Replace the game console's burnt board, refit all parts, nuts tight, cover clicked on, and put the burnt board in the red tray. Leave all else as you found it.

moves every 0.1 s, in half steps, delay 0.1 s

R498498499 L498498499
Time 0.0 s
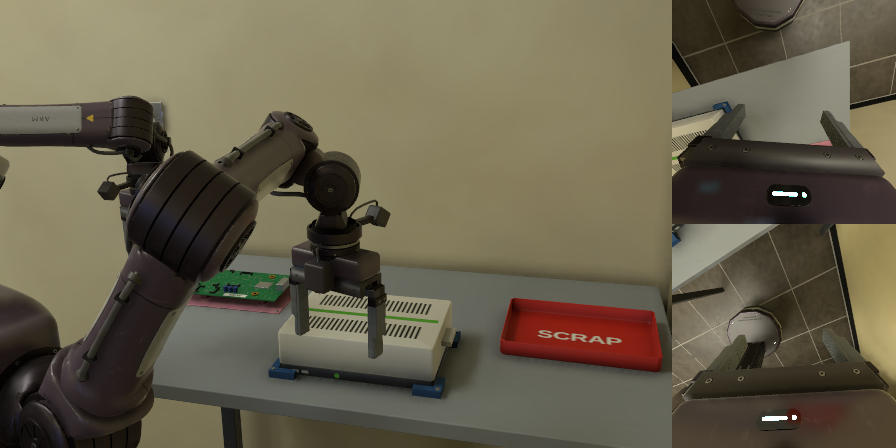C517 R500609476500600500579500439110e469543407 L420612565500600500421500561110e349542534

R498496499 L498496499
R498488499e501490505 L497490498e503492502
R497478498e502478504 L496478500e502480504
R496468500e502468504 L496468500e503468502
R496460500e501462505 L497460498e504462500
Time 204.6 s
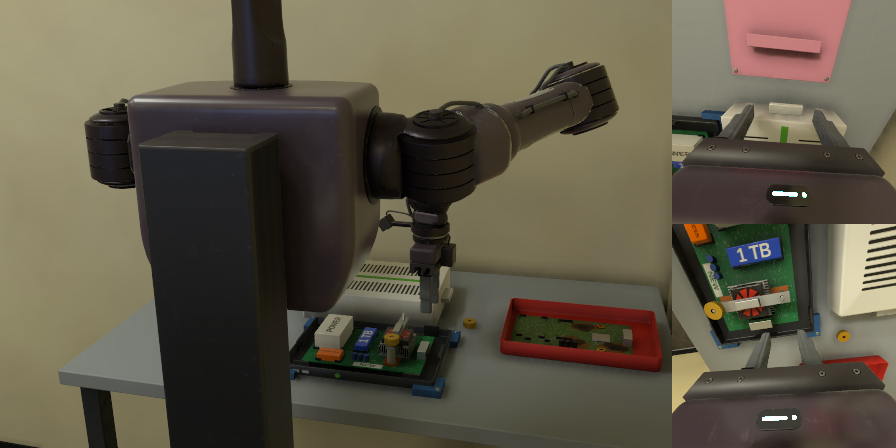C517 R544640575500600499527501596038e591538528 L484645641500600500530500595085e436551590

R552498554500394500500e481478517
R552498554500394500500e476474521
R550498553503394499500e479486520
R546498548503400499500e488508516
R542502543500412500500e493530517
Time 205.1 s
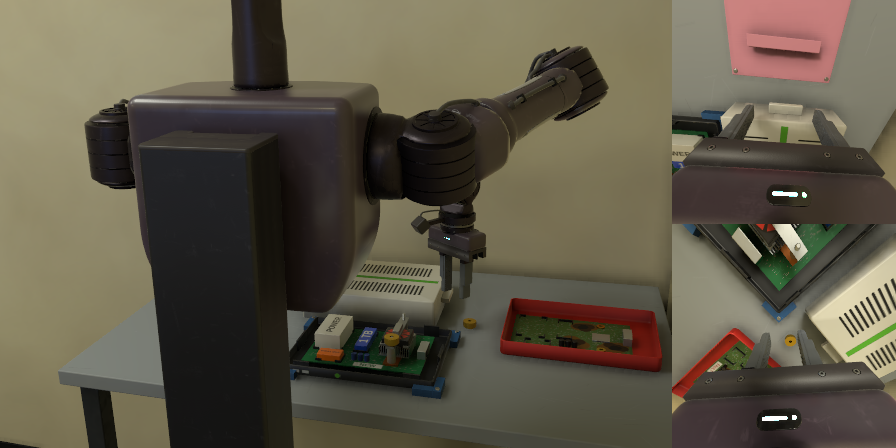C517 R559640590500600500434500575038e588533531 L484645641500600500530500595085e435551590

R529514529500444500500e492534518
R517526515501474498500
R506530506
R502530501
R502528504
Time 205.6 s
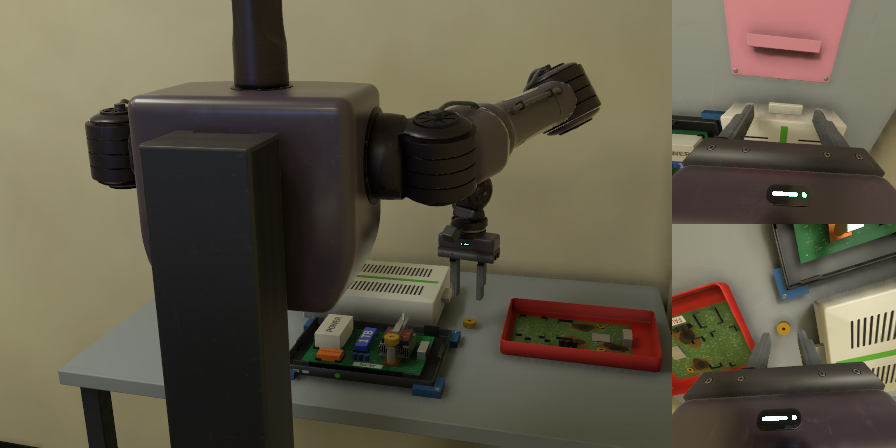C517 R565646596500600500412500548038e586539534 L484645641500600500530500595085e435551590

R502528504
R503528502
R503528502
R504528505
R503526502
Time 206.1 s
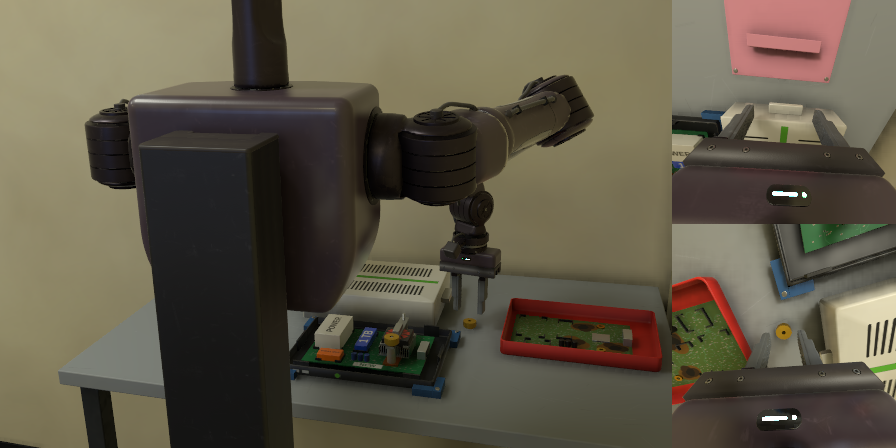C517 R566654598500600500412500548038e585544536 L484645641500600500530500595085e435551590

R502516501
hold
hold
hold
hold
R499508497500498500500
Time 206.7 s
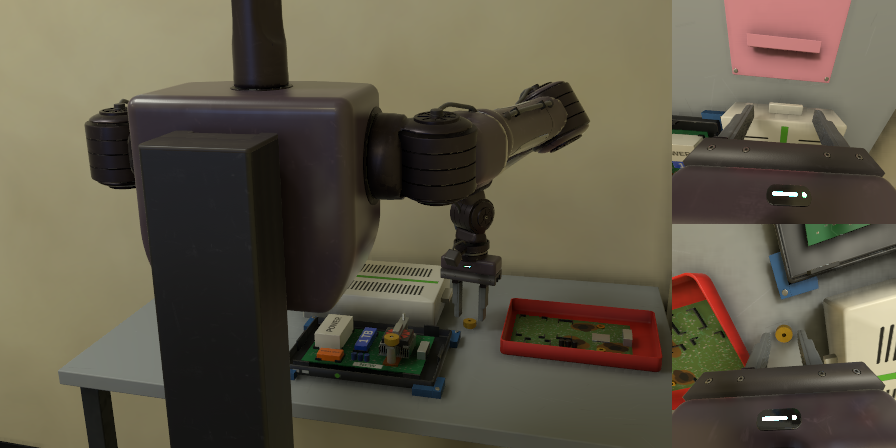C517 R566657598500600500412500548038e584546538 L484645641500600500530500595085e435551590

R498518496
R498522496
R499518497
R499510497
hold
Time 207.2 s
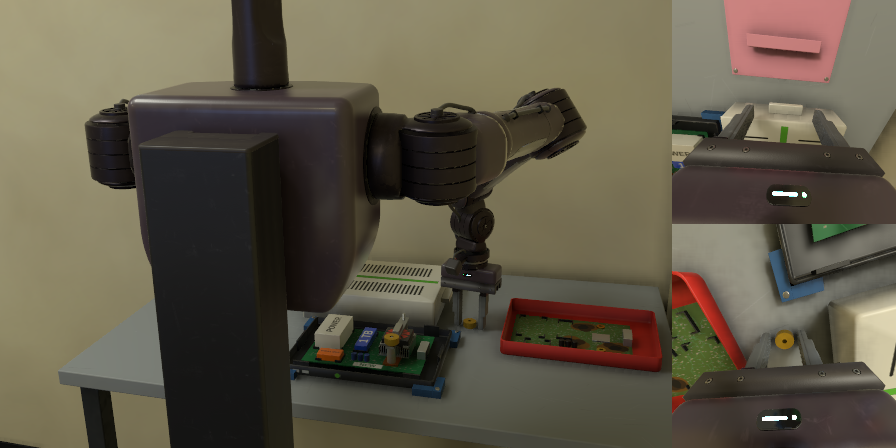C517 R567662598500600500412500547038e583549538 L484645641500600500530500595085e435551590

hold
R497496498500500500481
hold
hold
hold
hold
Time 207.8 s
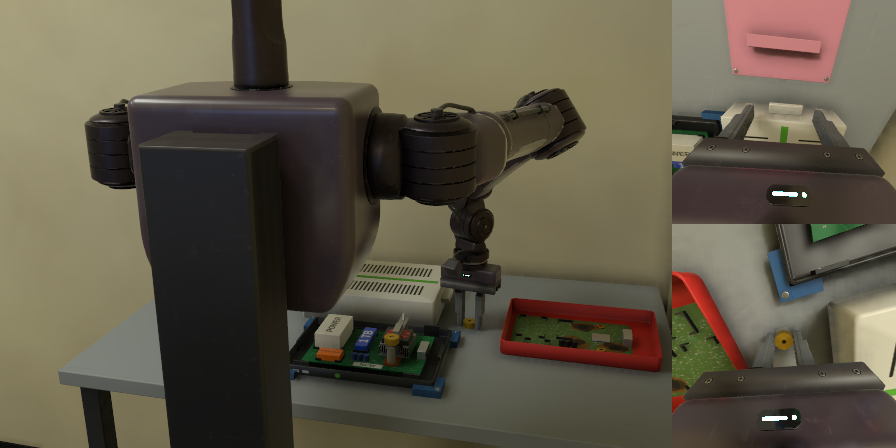C517 R566662598500600500412500547024e583549538 L484645641500600500530500595085e435551590

hold
hold
R499498497500500500495
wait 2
R499474497
R499448497
R497424498500494500500
R492416493500480500500
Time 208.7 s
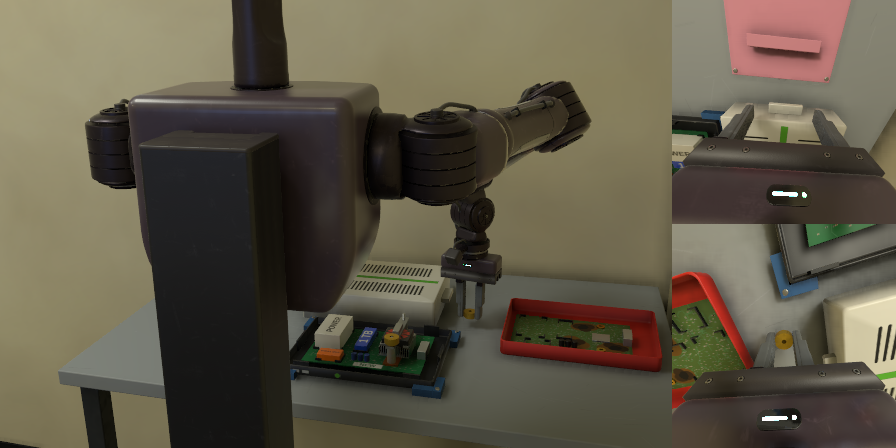C517 R566655598500600500411500546024e584546537 L484645641500600500530500595085e435551590

R479428488500448500500
R469450482500416500500e497472498
R463474480500400500500e498488499
R464492479500396500500e491492507
R464498479500396500500e494498506
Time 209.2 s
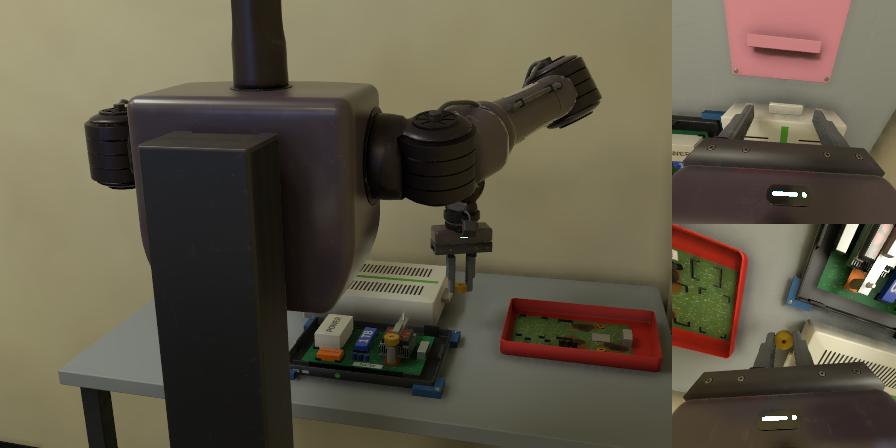C517 R560641595500600500402500482024e586536534 L484645641500600500530500595085e435551590

R461498479500394500500
R462498478500394500500e489496510
R464498479500394500500e489498510
R464498479499394502500
R463498480499396502500
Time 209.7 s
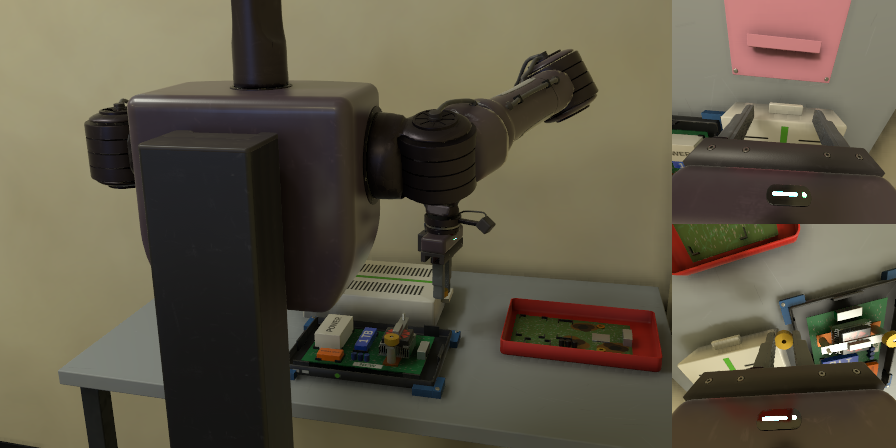C517 R550641589500600500463500407024e585534534 L484645641500600500530500595085e435551590

R463498480500396500500
R462498478500398500500
R466498480500410500500
R471500483500428500500
R474502485500456500500
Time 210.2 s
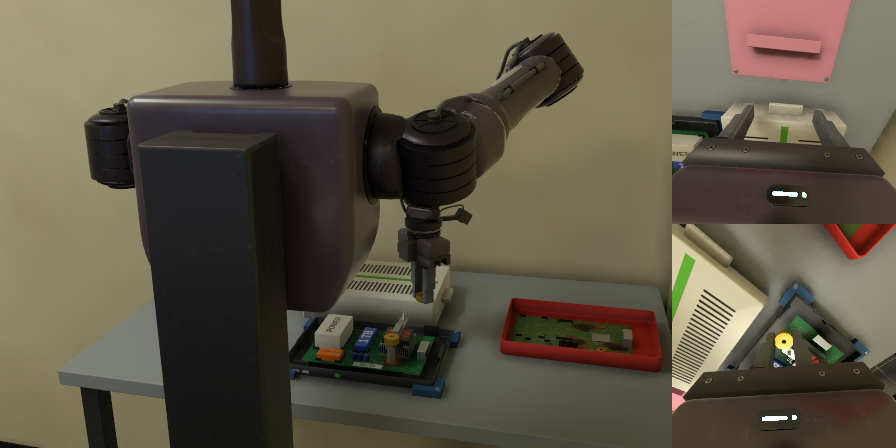C517 R540641584500600500551500414024e580528537 L484645641500600500530500595085e435551590

R477504484500480500500
R483502490
R490500494
R496500495
hold
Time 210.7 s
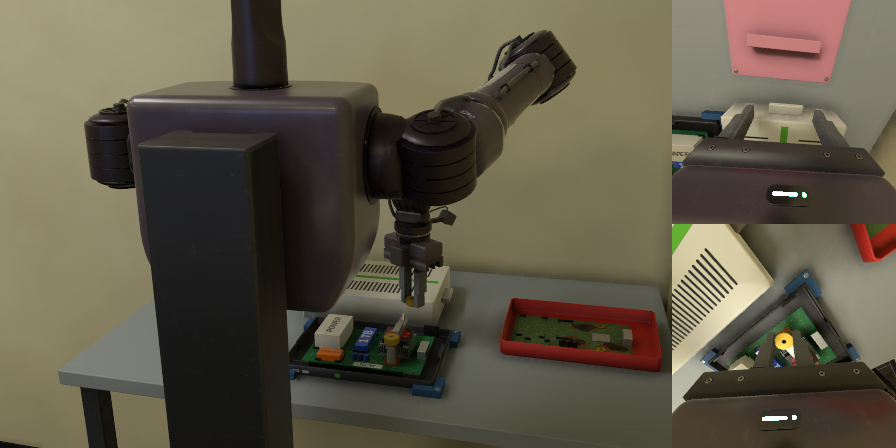C517 R536642582500600500563500423024e578528539 L484645641500600500530500595085e436551590

hold
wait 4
R491500492
R483500485
R481500484
R485500486
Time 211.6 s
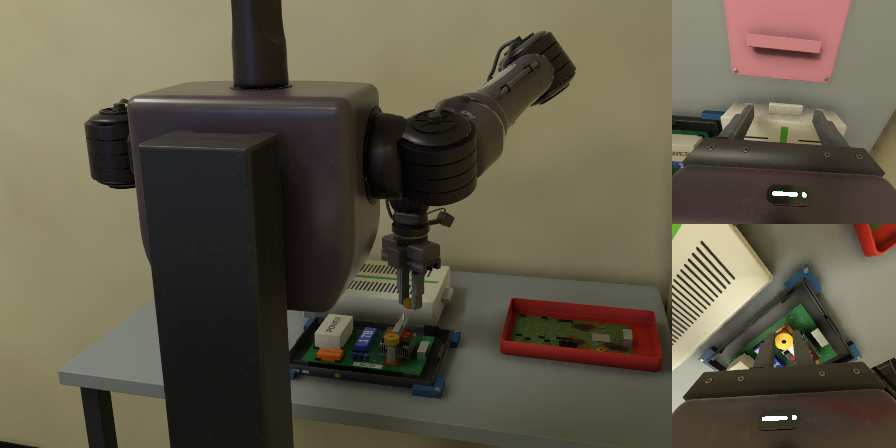C517 R534642581500600500563500423024e578528539 L484645641500600500530500595085e435551590

R488500488
R493500491
R496502495
R496506495
R498508496
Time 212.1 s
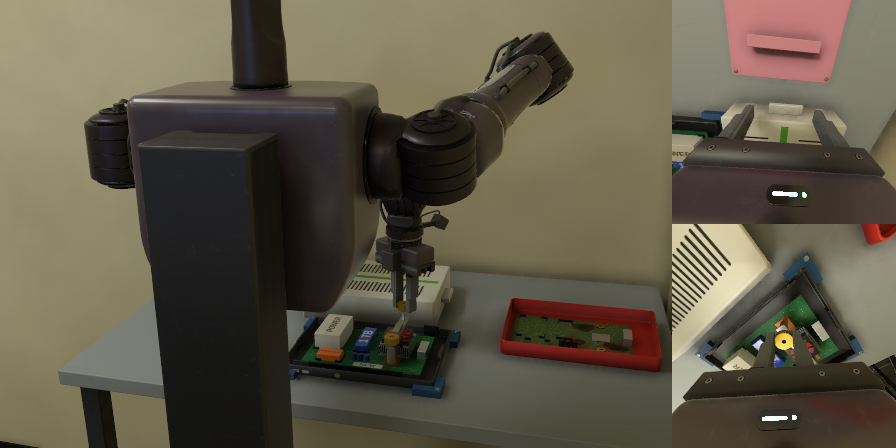C517 R532643579500600500563500423024e577528540 L484645641500600500530500595085e435551590

R499508497
R500506500
R498506499
R499504497
hold
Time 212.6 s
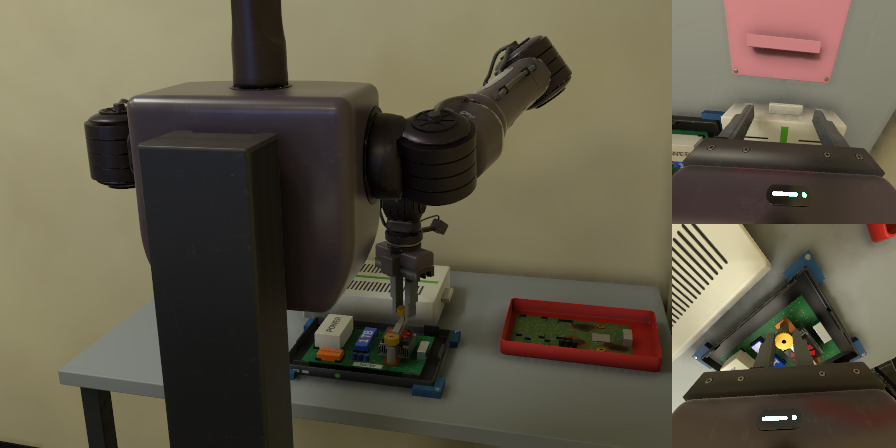C517 R531645578500600500563500423024e577530540 L484645641500600500530500595085e436551590

hold
hold
R499504497
R499508497500506500500
R498506499500544500500
R498502499500586500500e510522499
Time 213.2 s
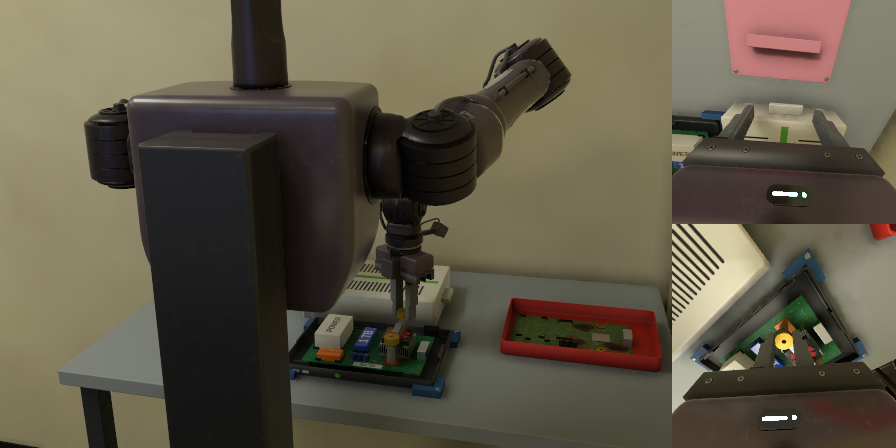C517 R531646578500600500562500421024e577531541 L484645641500600500530500595085e435551590

R498502499500604500500
R498502499500606500500
R498502499500608500500
R498502499501608498500
R498502499500608500500e505524499
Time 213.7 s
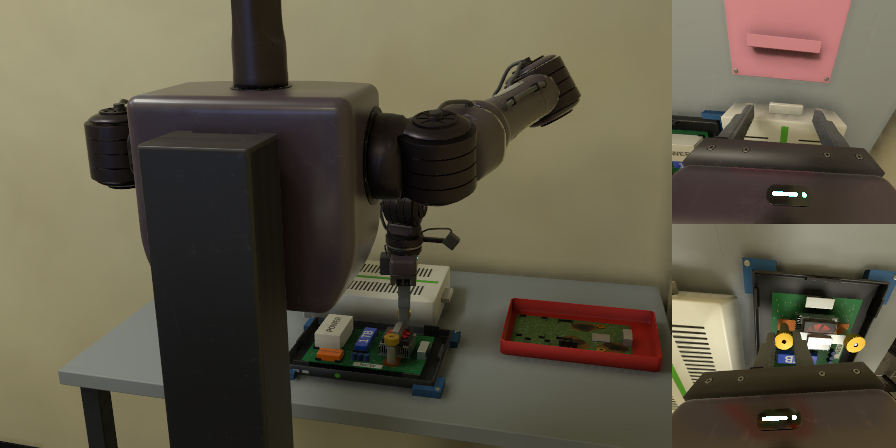C517 R531646578500600500476500403024e581537539 L484645641500600500530500595085e436551590

R498502499500608500500
R500502500500608500500
R500502500500608500500
R500502500500608500500
R500502500500608500500
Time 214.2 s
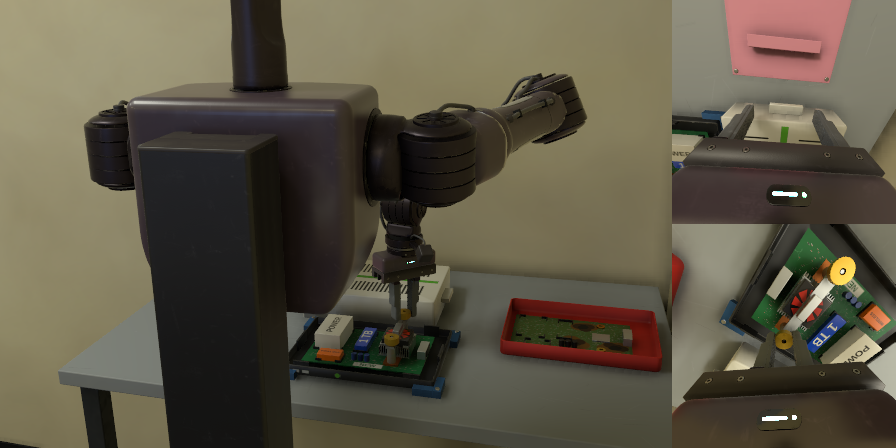C517 R531647578500600500405500468023e584544538 L484645641500600500530500595085e435551590

R500502500500608500500e503522499 Le512504500
R500502500500610500500
R500502500500610500500
R500502500500608500500
R500502500500608500500e497504505
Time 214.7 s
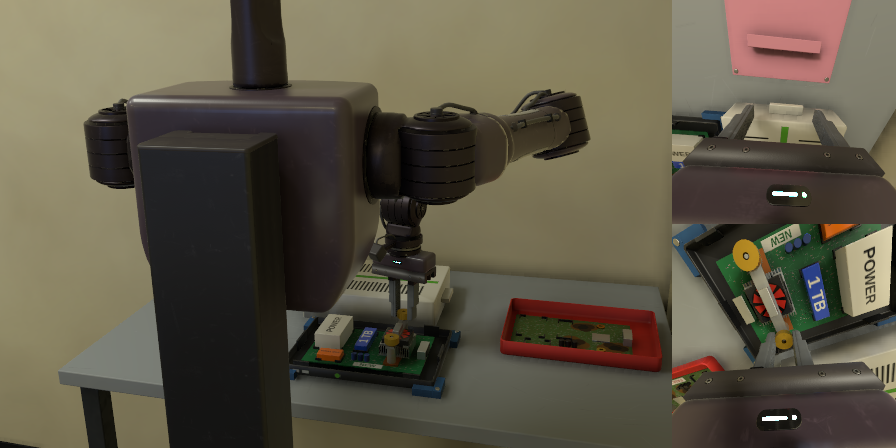C517 R531647578500600500423500564023e585550536 L484645641500600500530500595085e436551590

R500502500500608500500
R500502500500608500500e495506504
R500502500500608500500e494496506
R500502500500608500500
R500502500500608500500e499502502
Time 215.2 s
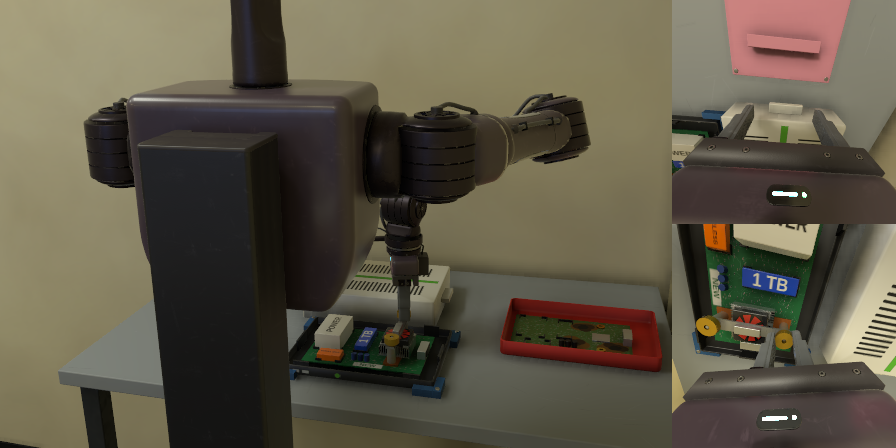C517 R531647578500600500513500599023e585551536 L484645641500600500530500595085e436551590

R500502500500606500500e494498506
R500502500500606500500
R500502500500608500500e494500506
R500502500500608500500e493496508
R500502500500608500500
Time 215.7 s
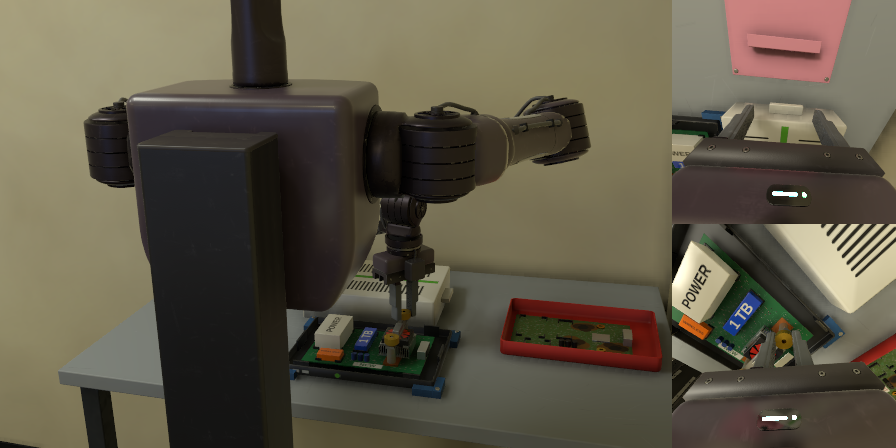C517 R531647578500600500591500542023e585551536 L484645641500600500530500595085e436551590

R500502500500600500500
R500502500500562500500
R500502500500522500500
hold
hold
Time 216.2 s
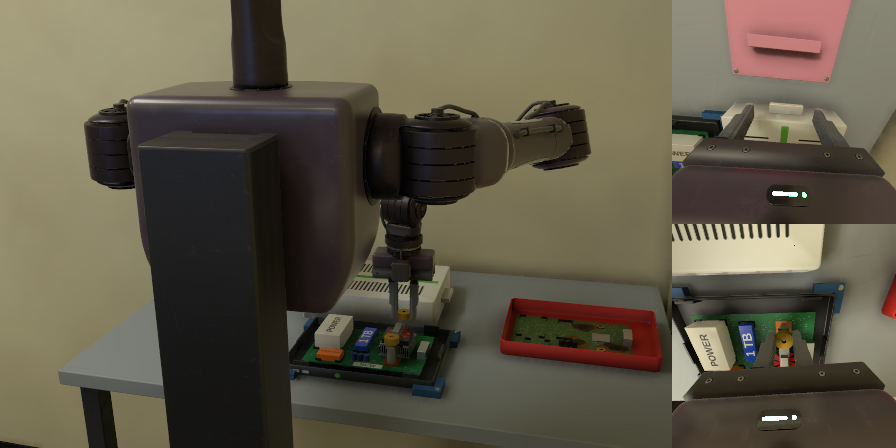C517 R531647578500600500597500476023e586554536 L484645641500600500530500595085e436551590

R500502500500500500511
hold
hold
hold
hold
hold
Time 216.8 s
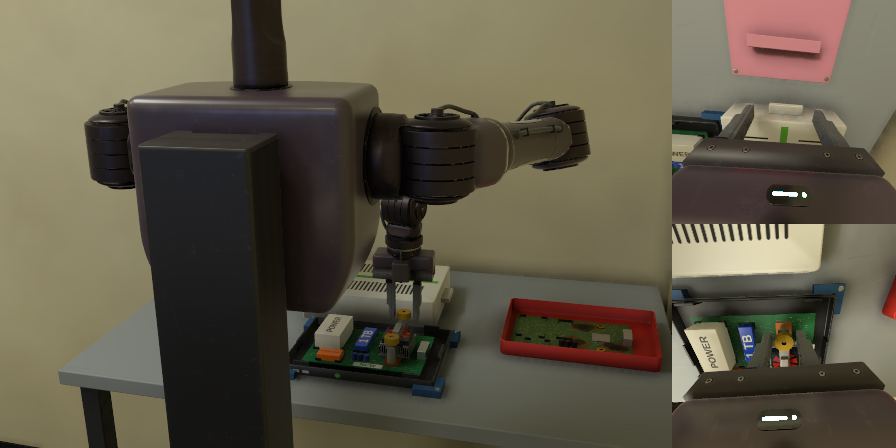C517 R531647579500600500597500475034e586554536 L484645642500600500530500595085e436551590

R499498495500476500500
R499498497500432500500e492480509
R498498499500400500500
R498498499500390500500
R499498497500390500500
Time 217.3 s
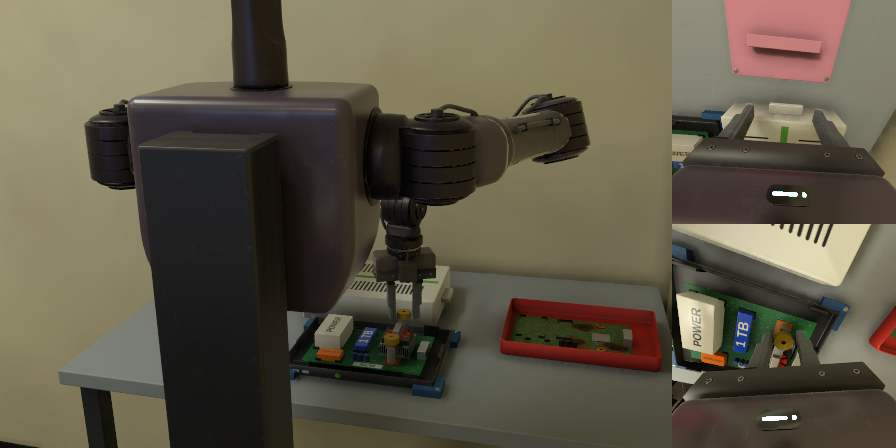C517 R531647578500600500598500520034e585551537 L484645641500600500530500595085e435551590

R499498497500390500500e493474508
R499498497500388500500
R498498499500388500500
R498500499500390500500
R498498499502390501500e489474507
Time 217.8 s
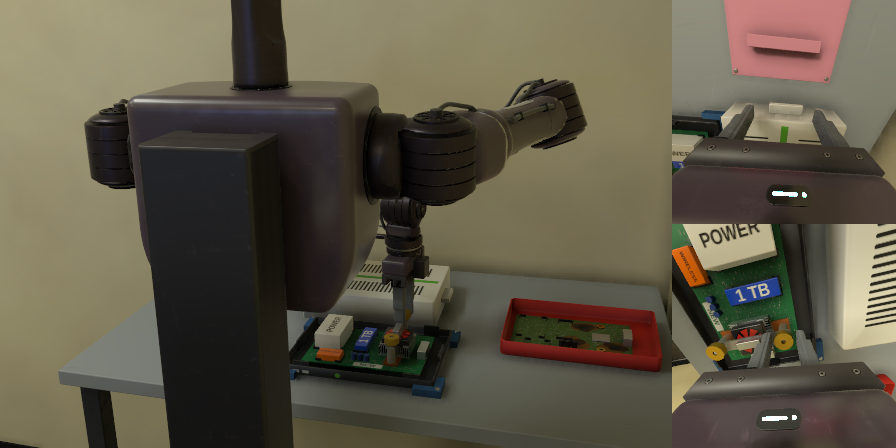C517 R531647578500600500532500595034e583545538 L484645641500600500530500595085e435551590

R499498497500390500500
R499498497500390500500
R499498497500390500500e486476508
R499498497500390500500
R498498499500390500500
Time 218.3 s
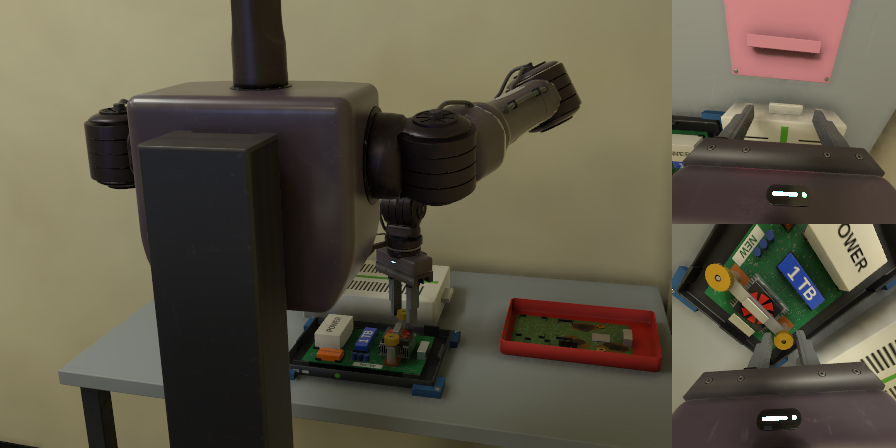C517 R531647578500600500434500575034e581538540 L484645641500600500530500595085e435551590

R499498497500390500500
R501498498502390501500e488488505
R499498497502390501500
R499498497500390500500e499502502
R499498497500390500500e502510501
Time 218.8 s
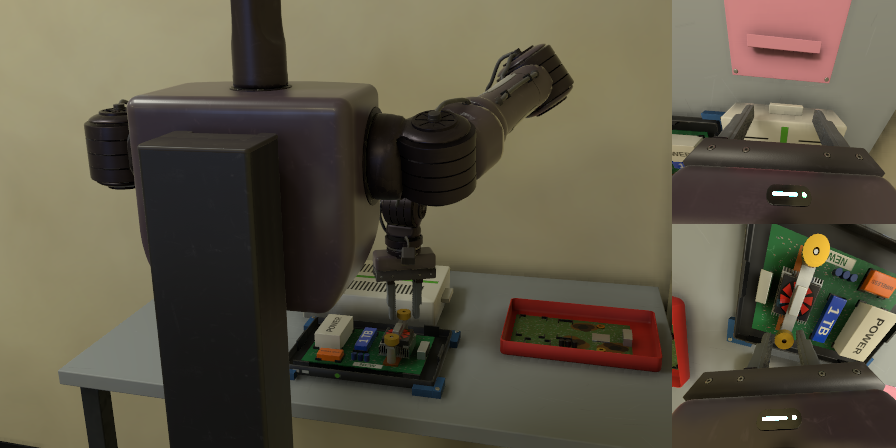C517 R531647578500600500400500491034e578532540 L484645641500600500530500595085e435551590

R499500497500390500500e502508501
R498498499500390500500e495502504
R498498499500390500500e495500504
R499498497500388500500e496498502
R499498497500388500500e499502502
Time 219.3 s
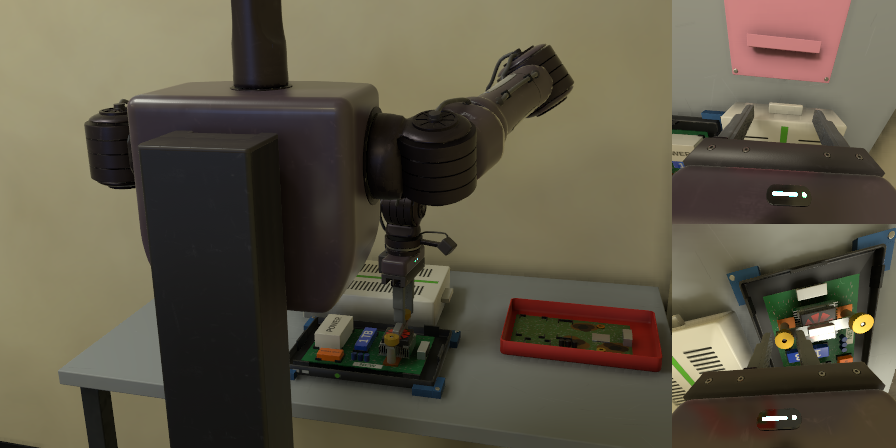C517 R531647578500600500467500406034e578533540 L484645641500600500530500595085e435551590

R499498497500390500500
R501500498500390500500
R499500497500390500500
R498498499500414500500
R498498499500460500500
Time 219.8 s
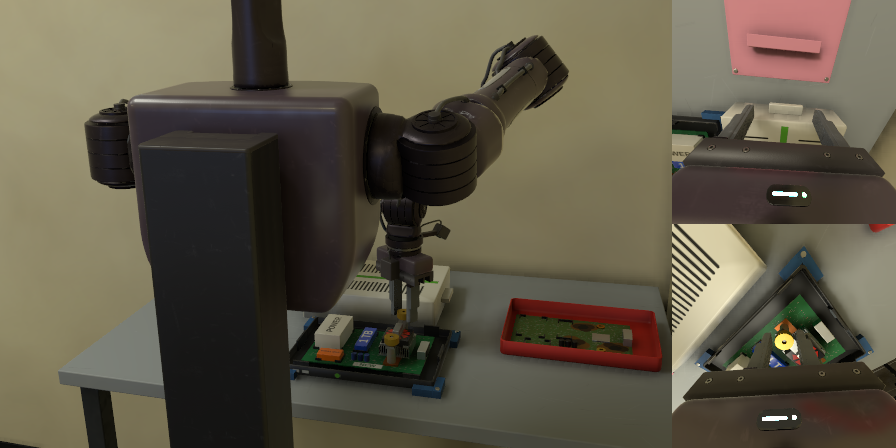C517 R531647578500600500566500425034e575529541 L484645641500600500530500595085e435551590

R501498498500490500500
hold
R501498498500500500485
hold
hold
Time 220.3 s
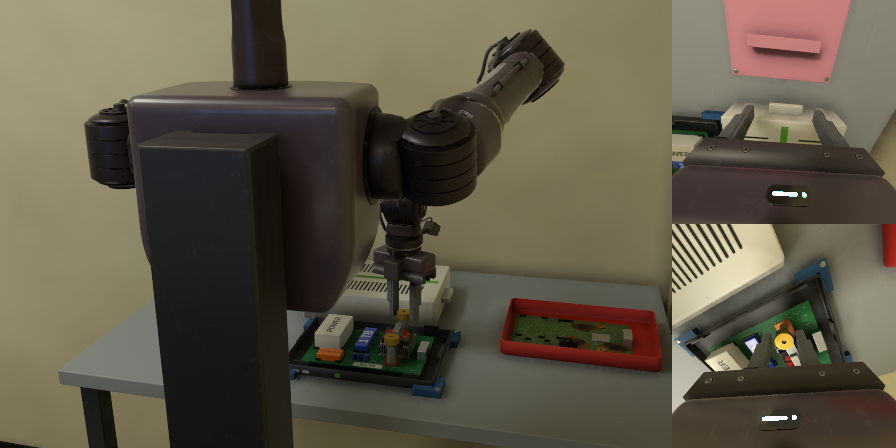C517 R531647578500600500579500438034e574528541 L484645641500600500530500595085e435551590

hold
hold
hold
R498500499500526500494
R498500499500570500500
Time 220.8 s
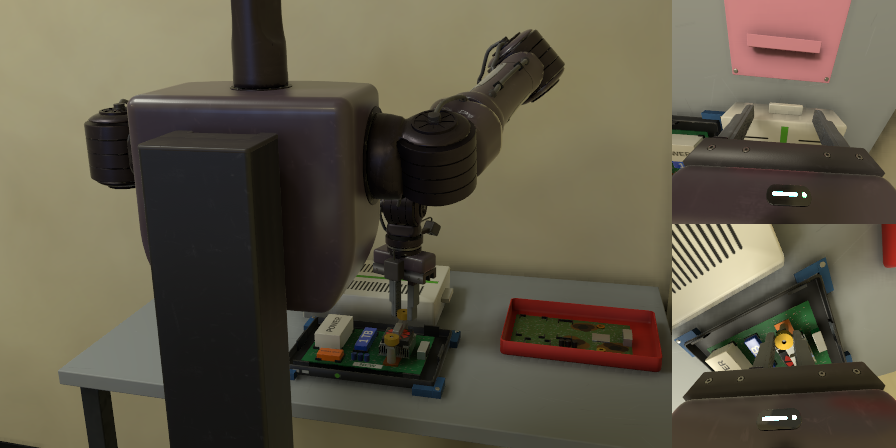C517 R531647578500600500577500436025e574528541 L484645641500600500530500595085e435551590

R498500499500600500500
R498500499500610500500e513528498
R498500499501612498500
R498500499500612500500
R498500499500610500500
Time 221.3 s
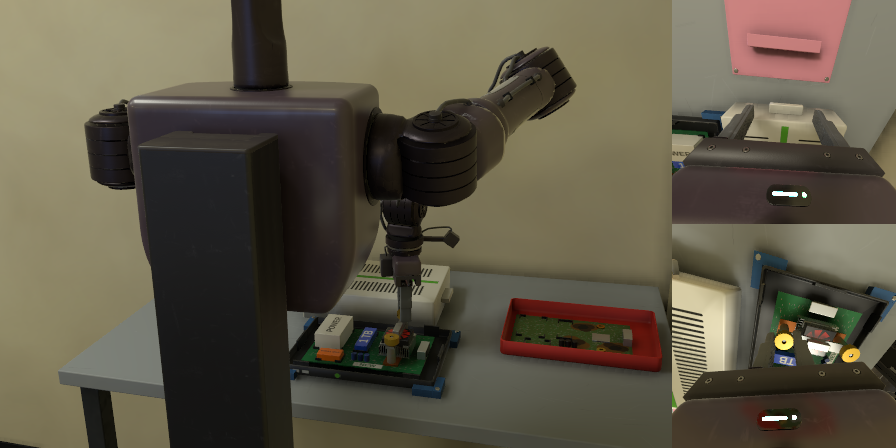C517 R532647578500600500493500400025e579534540 L484645641500600500530500595085e436551590

R497500501500610500500
R497500501500610500500
R497500501500612500500e505524499
R497500501500612500500
R499500502500610500500
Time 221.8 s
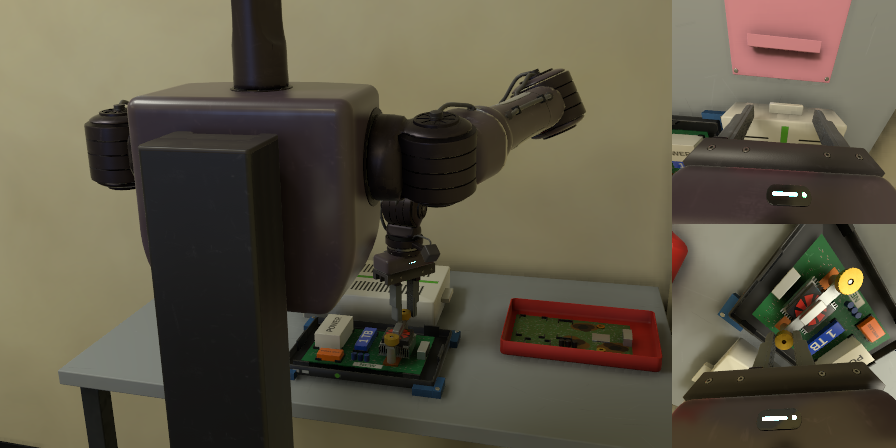C517 R531647578500600500410500456025e583541538 L484645641500600500530500595085e436551590

R499500502500612500500
R499500502500612500500
R499500502500610500500e503520499
R499500502500610500500
R501500503500612500500
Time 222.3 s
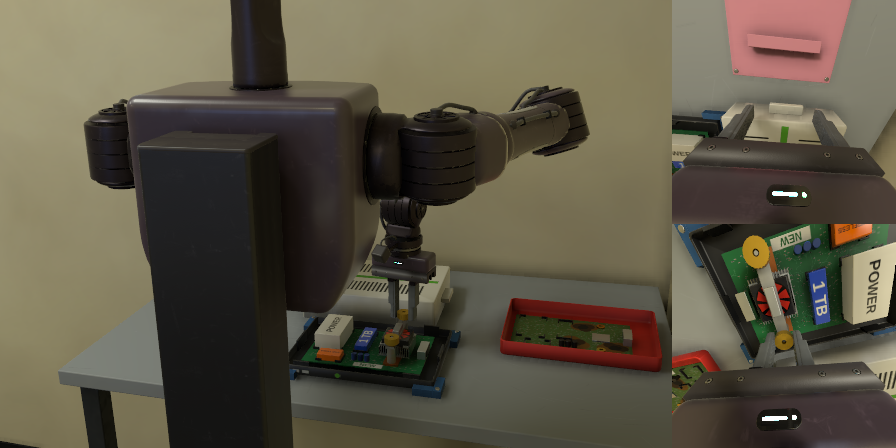C517 R531647578500600500417500556025e585548537 L484645641500600500530500595085e436551590

R502500501500612500500e500518500
R502500501500612500500e499500502
R502500501500610500500
R502500501500610500500e495506504
R503500499500610500500e493496508
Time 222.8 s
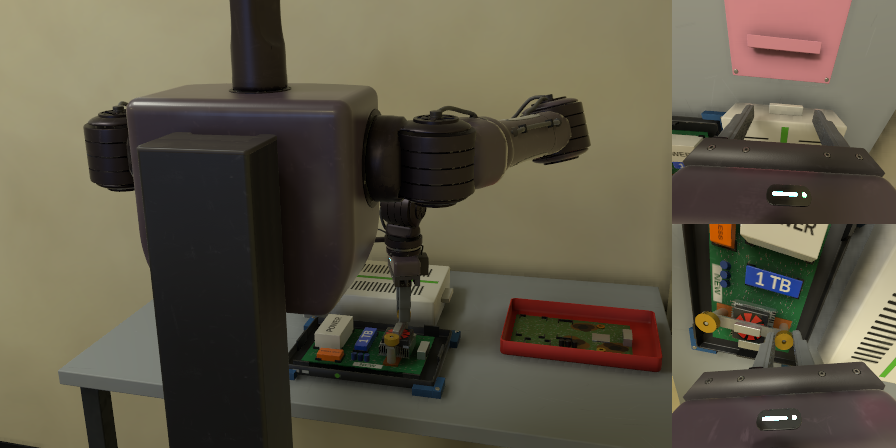C517 R531647578500600500507500600025e586551536 L484645641500600500530500595085e435551590

R501500498500610500500
R501500498498612499500e495498504 Le508506498
R501500498498612499500
R501500498500610500500e495504504
R501500498500610500500e494498506
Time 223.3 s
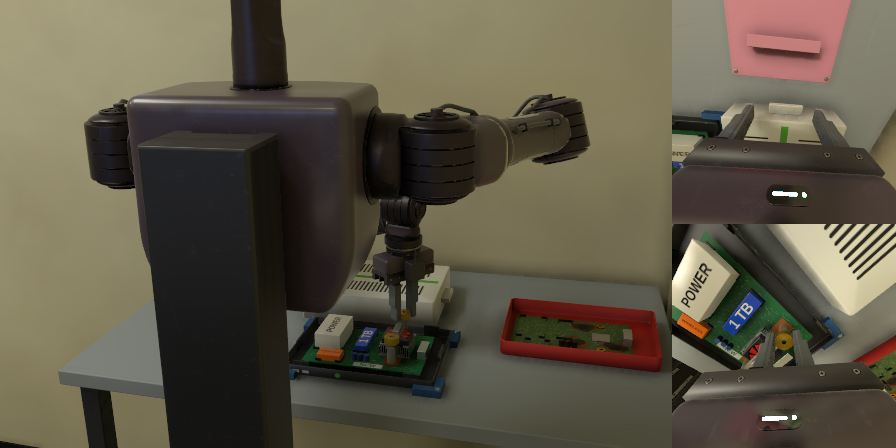C517 R531647578500600500585500553025e585551536 L484645641500600500530500595085e436551590

R501500498500610500500
R499500497500586500500e500508500
R499500497500542500500
hold
hold
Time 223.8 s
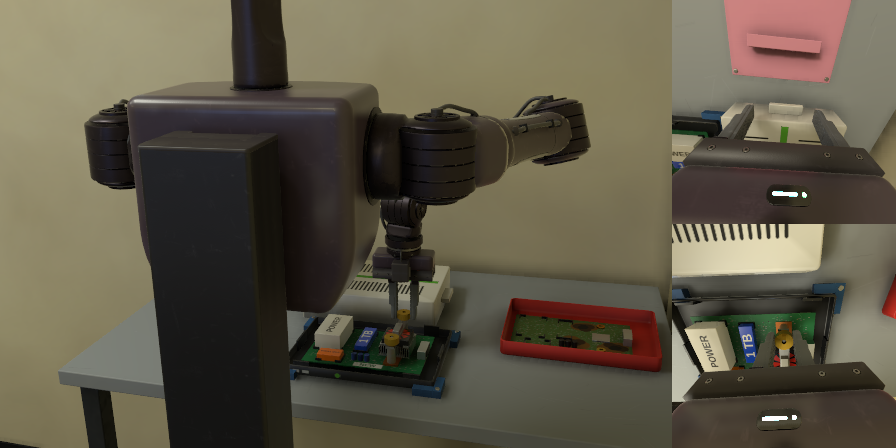C517 R531647578500600500597500475025e585552536 L484645641500600500530500595085e436551590

hold
R499498497500500500510
R499498497500500500509
hold
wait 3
R498500499500474500500
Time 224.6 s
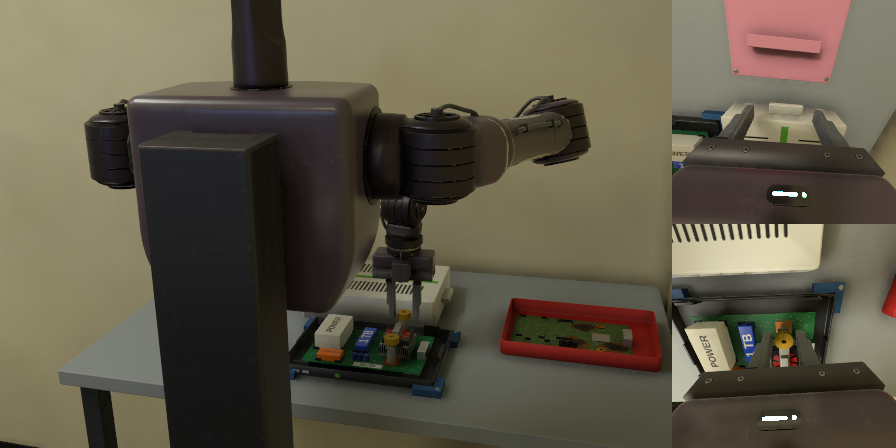C517 R531647578500600500597500475034e586552536 L484645641500600500530500595085e435551590

R498500499500430500500
R499498497500400500500
R499498497500390500500e495480509
R499498497500390500500
R498498499500390500500e489474510
